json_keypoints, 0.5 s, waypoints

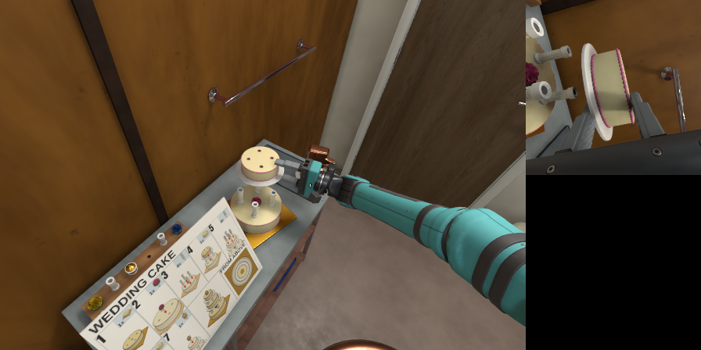R 628 -348 187, 98 20 -3, 3 1 100, 44. Camera 372 173 763, 35 -59 -72, -83 -56 6
{"arm": {"points": [510.0, -371.6, 191.1, 626.6, -348.1, 155.4, 628.5, -347.3, 219.5]}}

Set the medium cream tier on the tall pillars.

{"arm": {"points": [482.8, -288.8, 172.4, 602.2, -284.6, 140.7, 603.2, -284.9, 200.4]}}
